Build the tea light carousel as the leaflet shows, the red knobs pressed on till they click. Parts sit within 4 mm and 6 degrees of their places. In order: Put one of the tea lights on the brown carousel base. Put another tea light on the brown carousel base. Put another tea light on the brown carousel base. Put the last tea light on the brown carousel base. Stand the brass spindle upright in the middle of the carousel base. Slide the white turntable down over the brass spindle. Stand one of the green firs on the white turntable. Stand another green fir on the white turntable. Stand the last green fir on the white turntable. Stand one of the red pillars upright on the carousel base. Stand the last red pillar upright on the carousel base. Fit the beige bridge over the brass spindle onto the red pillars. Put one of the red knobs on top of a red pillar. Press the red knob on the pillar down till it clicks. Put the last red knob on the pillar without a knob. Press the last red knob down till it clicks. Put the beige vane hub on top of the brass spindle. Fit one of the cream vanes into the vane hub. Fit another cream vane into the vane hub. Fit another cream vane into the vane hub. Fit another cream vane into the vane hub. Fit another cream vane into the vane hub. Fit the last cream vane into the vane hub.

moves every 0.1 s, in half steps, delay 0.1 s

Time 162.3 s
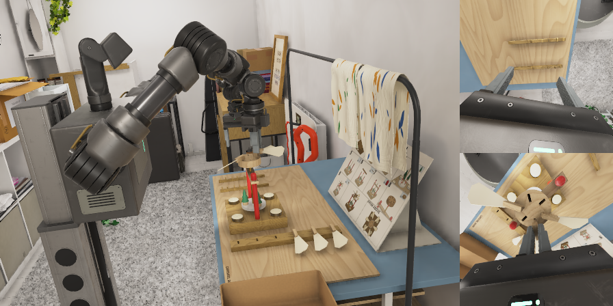C519 R511603547500600500541500591009e481514492 L498621626500600500402500520088e451528659

R499512498
R500512500
R500512500
R500512500
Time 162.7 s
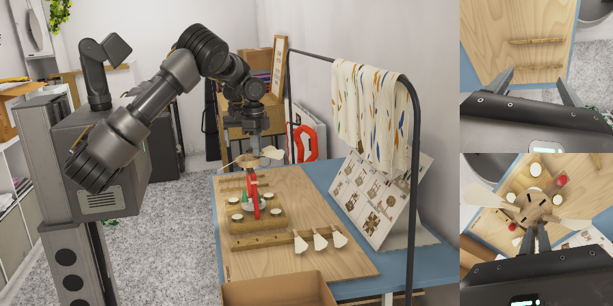C519 R511606547500600500541500591009e482515492 L498621626500600500402500520088e451528659

hold
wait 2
R500500500500500500513
hold
hold
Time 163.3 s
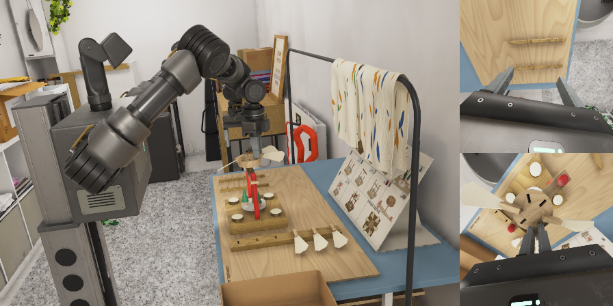C519 R511607547500600500541499591009e482516492 L498621626500600500402500520088e451528659

hold
R500496500
R500478500
R501458497500502500500
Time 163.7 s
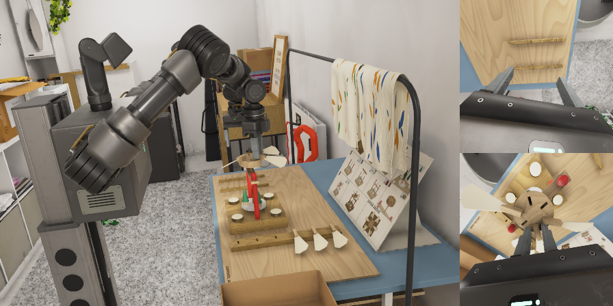C519 R512607547500600500541500591022e482516492 L498621626500600500402500520088e451528659

R504430491500508500500
R511424476500518500500
R527458445502542499500
R544508417504564500504
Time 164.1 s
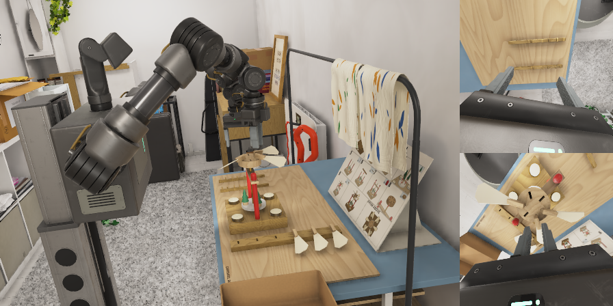C519 R513594545500600501549499587022e478509487 L498621626500600500402500520088e451528659

R551558406506572501500
R550586411506568501505
R540602422504560502500
R536608430504554502500
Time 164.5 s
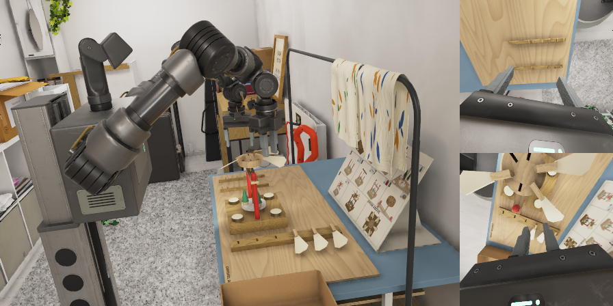C519 R522605528501600504582497557027e490519471 L498621625500600500402500520088e451528659

R535612435504550502500
R531616437503548501500
R528618444503542501500e537578457
R525618451503536501500e532578465
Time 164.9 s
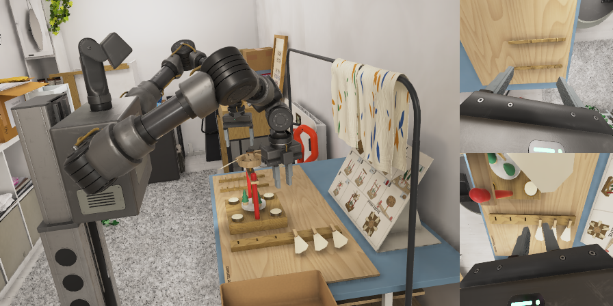C519 R528624517501600506595498530027e497530463 L498621626500600500402500520088e451528659

R520612464503528501500
R513598475502520499500
R507574486502512499500
R503548493
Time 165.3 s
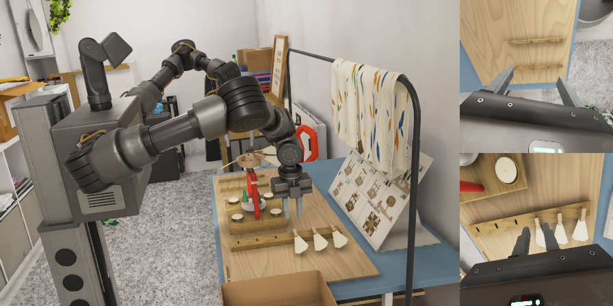C519 R533648509501600507600498509027e504548457 L498621625500600500402500520088e451528659

R502522499
hold
hold
R498500501
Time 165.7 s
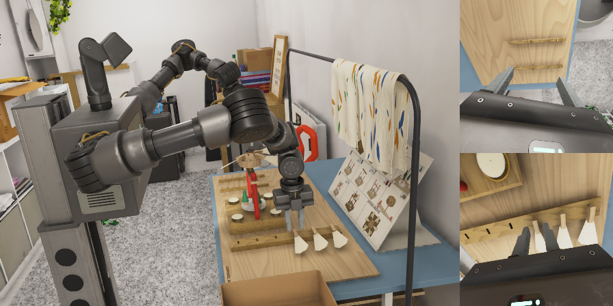C519 R533652508502600507600498508027e504550457 L498621626500600500402500520088e451528659

R500510500503500501500
R500522500
R499530498503500501500
R500528500
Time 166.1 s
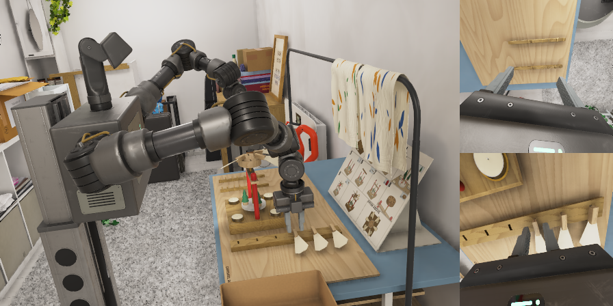C519 R533656508501600509600498508027e505553457 L498621625500600500402500520088e451528659

R500520500
hold
hold
R498498501500500500473
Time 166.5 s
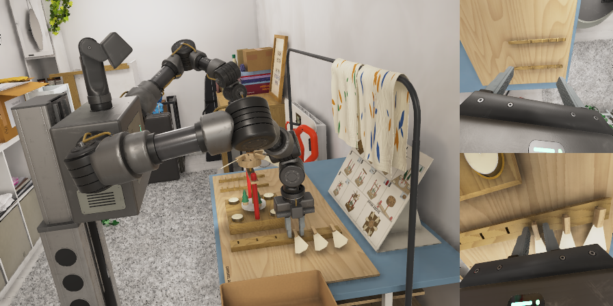C519 R533658508501600509600498508027e505555457 L498621626500600500402500520088e451528659

hold
hold
R499500498
hold
hold
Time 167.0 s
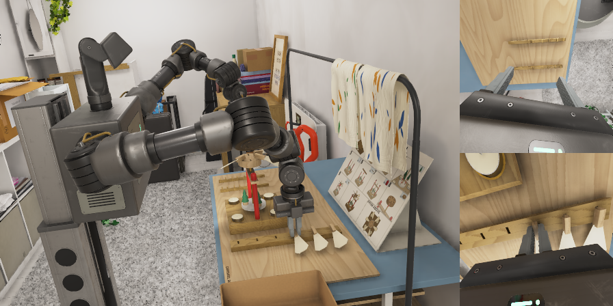C519 R533658508501600509600498508009e505555457 L498621626500600500402500520088e451528659

hold
hold
R500480500
R500454500500506500500
R496420505499526503500
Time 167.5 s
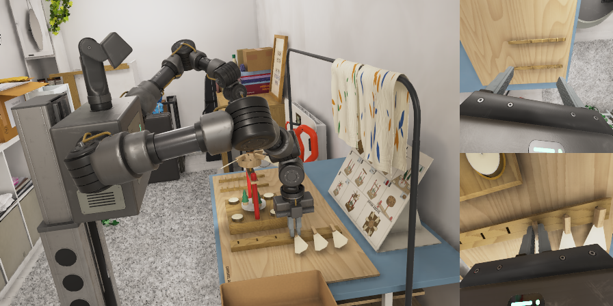C519 R533656508501600509600498507009e505552456 L498621626500600500402500520088e451528659

R489398512500552507500
R480384525499576510500
R473378536498592511500
R465382549496598512500
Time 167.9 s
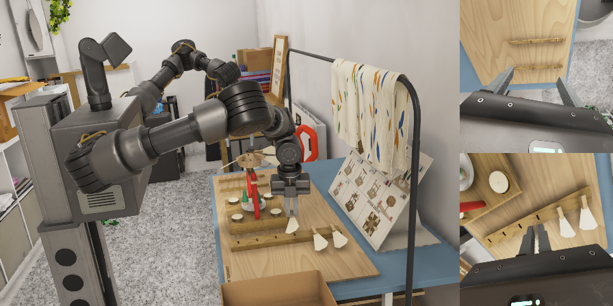C519 R531639510501600509597501478009e502544455 L498621625500600500402500520088e451528659

R457384559496600512500
R449388568496600512500e473436551
R443392574495598510500e463424561
R437396580495598510500e456422573
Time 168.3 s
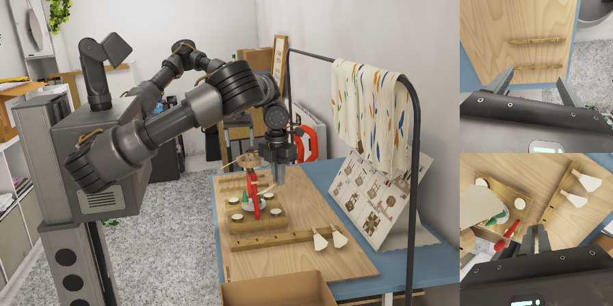C519 R522614523498600507556507417009e496529464 L498621625500600500402500520088e451528659

R435402587495596510500e451428576
R428414596494596509500e445434585
R426430600495590508500e451452586
R427468594494578506500e464478580
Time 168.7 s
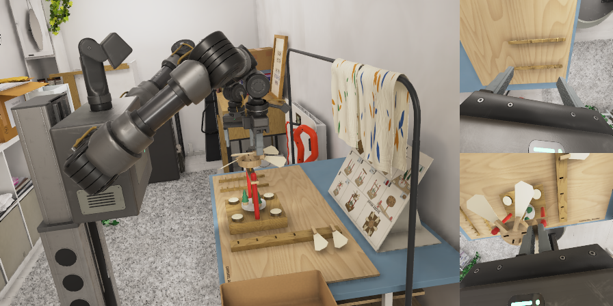C519 R508596540496600505495505400009e486516480 L498621625500600500402500520088e451528659

R436504581496564505500e478500569
R460534552498540504500e496516545
R482538524
R496528505501504502500
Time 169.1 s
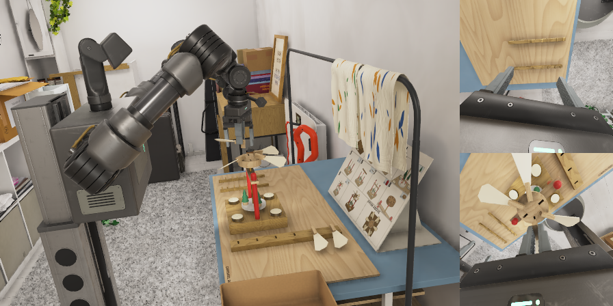C519 R498597554495600504459501409009e484518490 L498621626500600500402500520088e451529659

hold
hold
hold
hold
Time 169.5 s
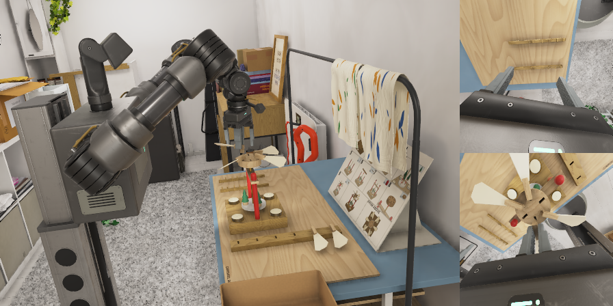C519 R497599554495600504458502409009e485519490 L498621625500600500402500520088e451529659

R502504499
R502510499
R499512498
R498512501
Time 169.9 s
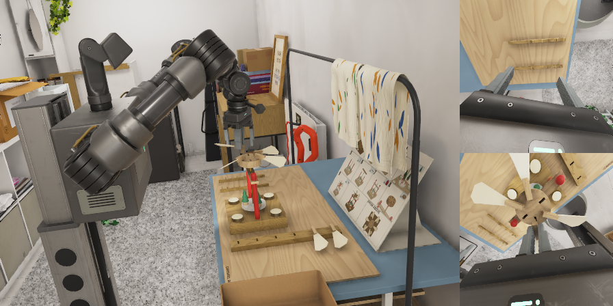C519 R498601554495600504458501409009e485520490 L498621625500600500402500520088e451529659

R500512500
R500514500
R499512498
R498512501
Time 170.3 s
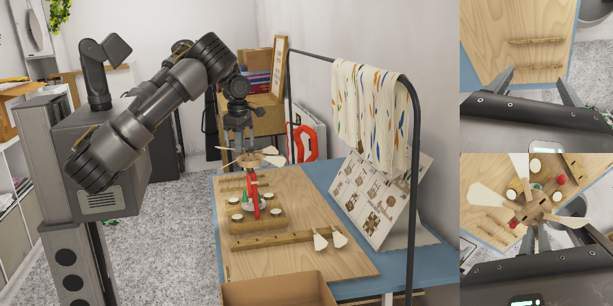C519 R497603554495600504459501409009e486521490 L498621626500600500402500520088e451529659

R498512501
R498514501
R500510500
hold
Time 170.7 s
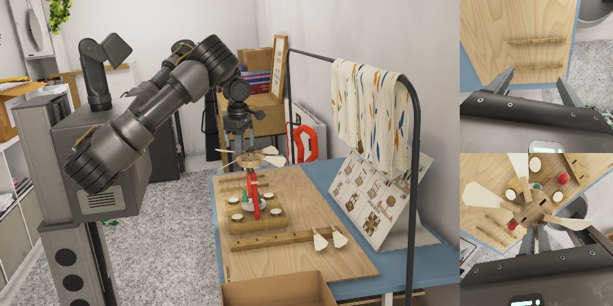C519 R497606554495600504458501409009e487523491 L498621626500600500402500520088e451529659

hold
hold
R499500498500500500513
hold
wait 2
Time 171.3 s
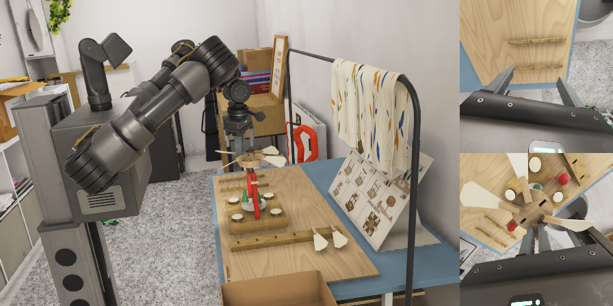C519 R497606554495600504458501409018e487523490 L498621626500600500402500520088e451529659

R500494500
R500476500
R502454499500498500500
R511430488502484499500
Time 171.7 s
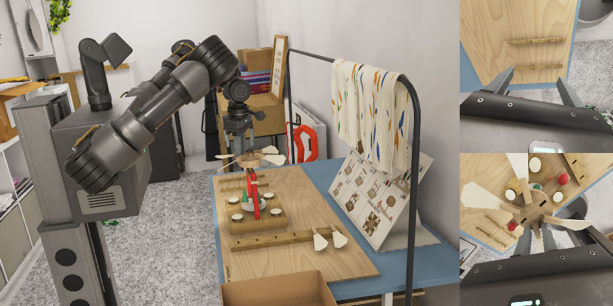C519 R497603554495600504459501409022e486520490 L498621626500600500402500520088e451529659

R526422474501466497500
R551446453504440495500
R569488437506418494503
R580530425505406492500e509492451
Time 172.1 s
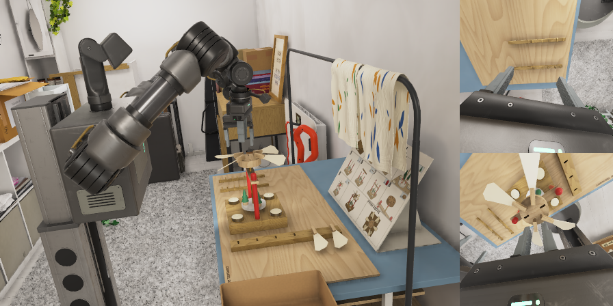C519 R504591548496600504485504401022e482513484 L497621626500600500402500520088e451529659

R584552423504402491504
R583570426504402491500
R580580428504402491505
R578592429504404491500
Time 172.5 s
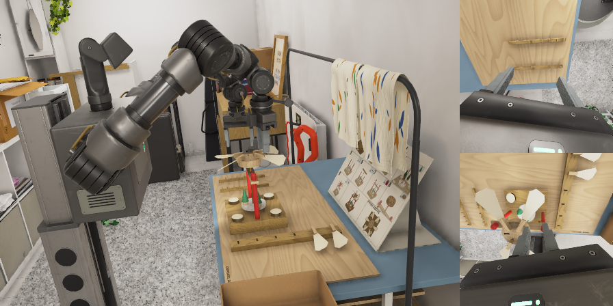C519 R518600536498600505541506409026e485514479 L498621625500600500402500520088e451528659

R578598429504406491500e548562460
R574602434504410491500e559586455
R571608436502416492500e559602455
R566614439501420490500e552604462
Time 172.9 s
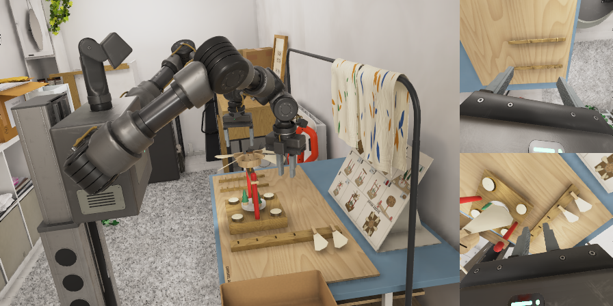C519 R535621521500600507590503457027e497530469 L498621626500600500402500520088e451528659

R560618445501428490500e543606468
R547612458500442493500e534598478
R534604468500458496500e526594486
R518578484500476496500e517570494
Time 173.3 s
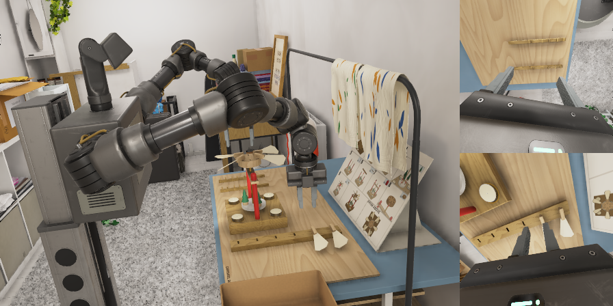C519 R545643511501600507600499501027e504550465 L498621625500600500402500520088e451528659

R507552493
R502524499
hold
R498500501500500500500
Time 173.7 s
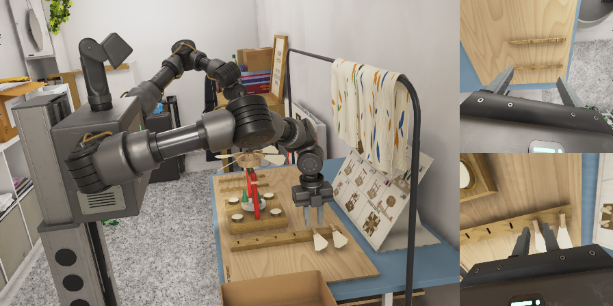C519 R547652509502600507600497508027e505556465 L498621626500600500402500520088e451528659

hold
hold
R500506500
R500518500503500501500
R500530500
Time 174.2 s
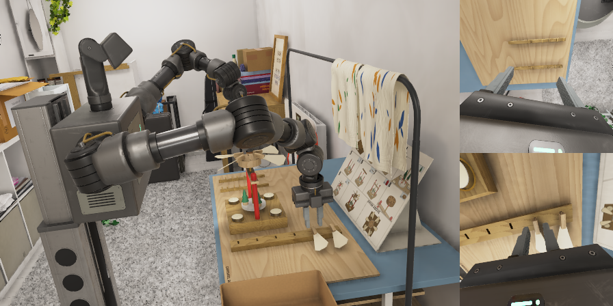C519 R547654510502600508600498508027e505556465 L498621626500600500402500520088e451528659

R500532500
R500522500
R499510498
hold
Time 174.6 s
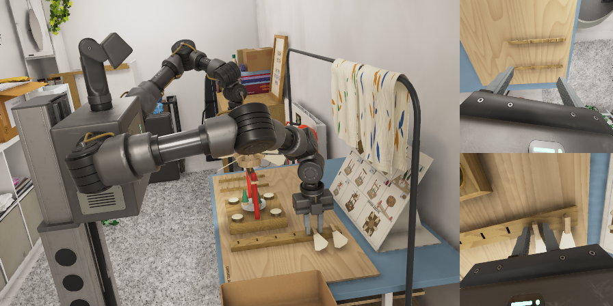C519 R547658509502600508600498508027e506560465 L498621626500600500402500520088e451528659

R499500498500500500473
R500500500
hold
hold
hold
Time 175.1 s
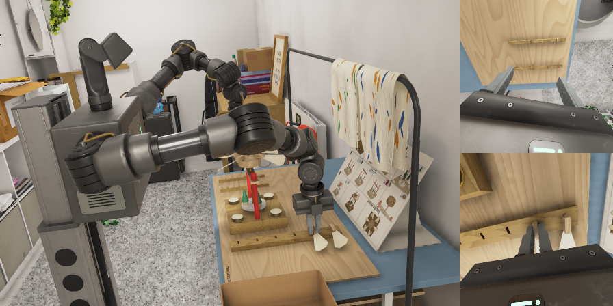C519 R547658509501600508600498508009e506560465 L498621625500600500402500520088e451528659

hold
R500480500
R500456500
R495424503
R488404508
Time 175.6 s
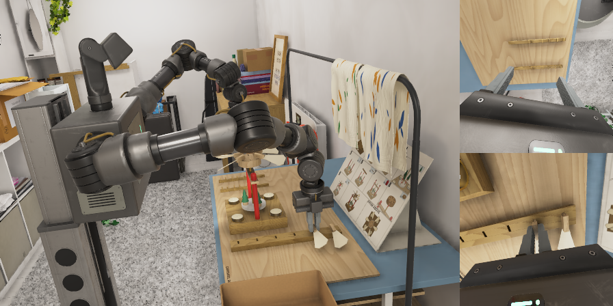C519 R547653509502600509600498508009e505555463 L498621625500600500402500520088e451528659

R476386518
R465378527498500501500
R453374537497500502500
R445378544
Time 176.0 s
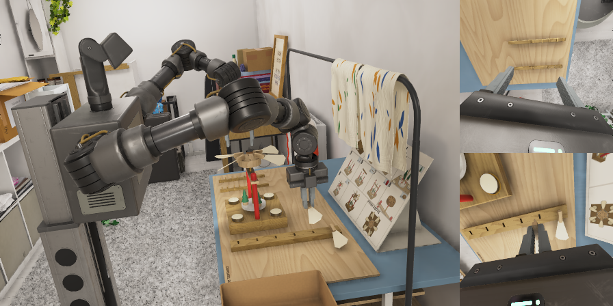C519 R542631513502600508600497508009e501539463 L498621625500600500402500520088e451528659

R435384551497500502500
R430392554495500503500
R423398558495498503500
R418406564494498502500
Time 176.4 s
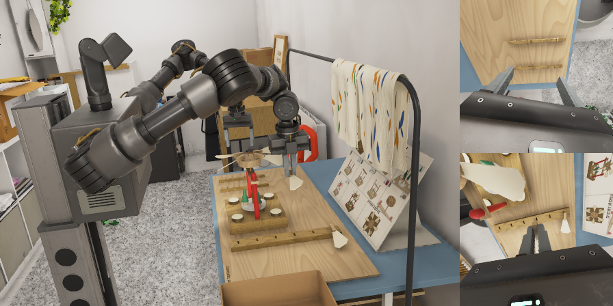C519 R530609523501600506600499508009e494524469 L498621625500600500402500520088e451528659

R412416570494500502500
R409432573494500502500e448438559
R415472568e459460555
R428510558497498502500
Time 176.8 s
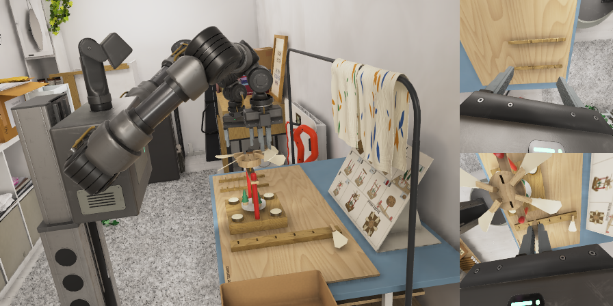C519 R513594536501600502600499508009e484513479 L498621626500600500402500520088e451528659

R456536535
R483536514
R498524501
hold
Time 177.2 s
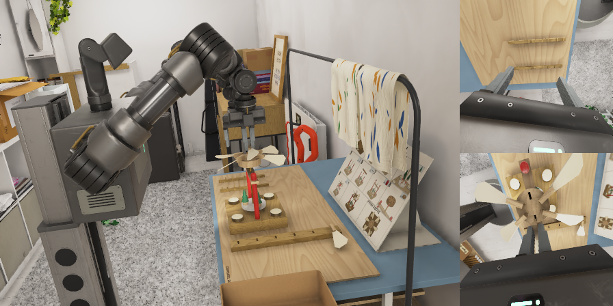C519 R505600542500600501600500509009e485516483 L498621626500600500402500520088e451529659

hold
hold
hold
R500504500
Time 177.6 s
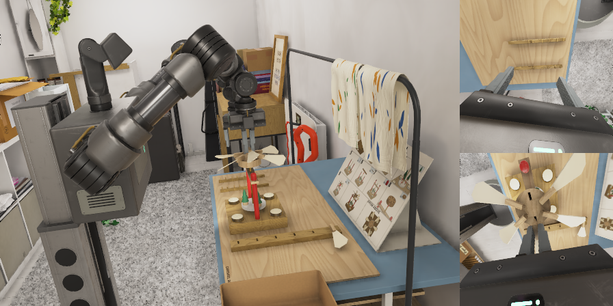C519 R505600542500600501600500509009e486516483 L498621626500600500402500520088e451529659

R499508498
R497512499
R498512501500502500500
R500512500
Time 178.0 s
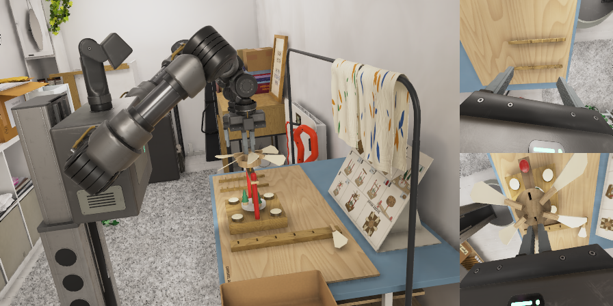C519 R505602542500600501600500509009e486517483 L498621626500600500402500520088e451529659

R500512500
R500512500
R500512500
R500514500
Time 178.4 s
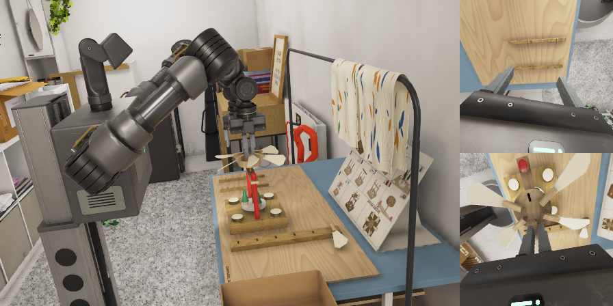C519 R505604542500600501600500508009e487519483 L498621625500600500402500520088e451529659

R499514498
R499512498
R500508500
hold
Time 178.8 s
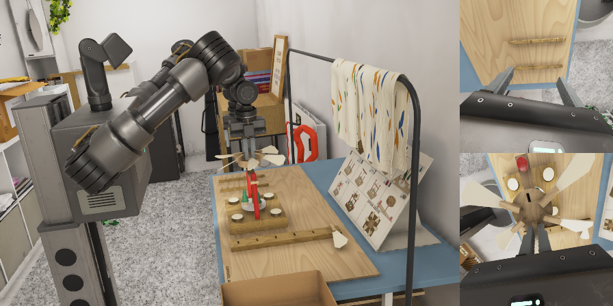C519 R505607542500600501600500508009e488520483 L498621626500600500402500520088e451529659

hold
hold
R499500498500500500513
hold
hold
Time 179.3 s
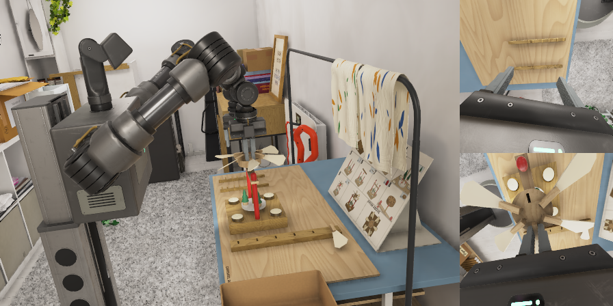C519 R505607542500600501600500508012e488520483 L498621626500600500402500520088e451529659

R500498500
R500492500
R500474500
R503452498
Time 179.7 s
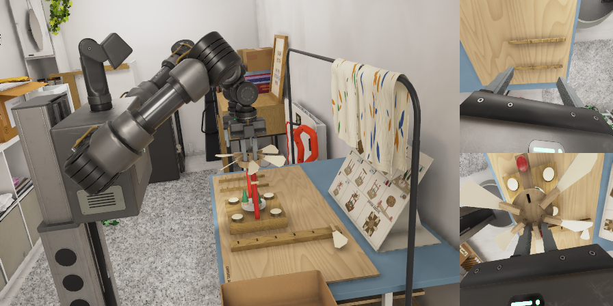C519 R505606542499600501600500508022e488519483 L498621626500600500402500520088e451529659

R513428491502500499500
R532428480
R568454461502500499500
R596498446503500501503
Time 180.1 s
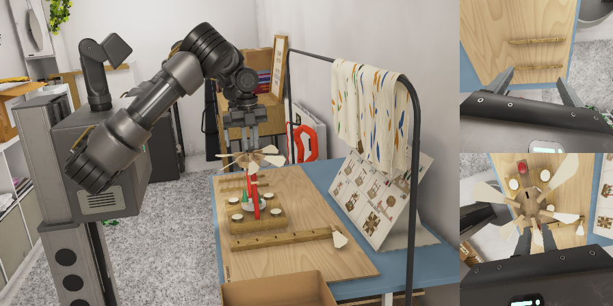C519 R508595541500600502600500508022e484514481 L498621626500600500402500520088e451529659

R608538438504500500500
R604564440504500500504
R597580443
R590586447502500499500
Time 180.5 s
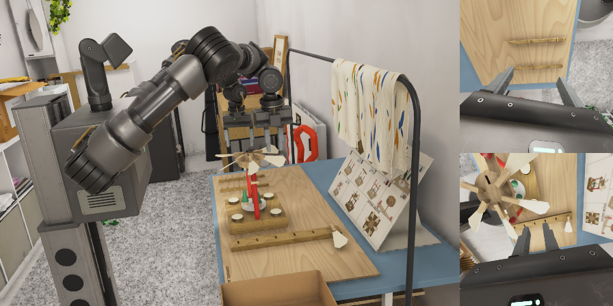C519 R529601529500600504600500508026e491522476 L498621625500600500402500520088e451529659

R586592450502500496500
R586598452
R581604455503500498500
R576608459
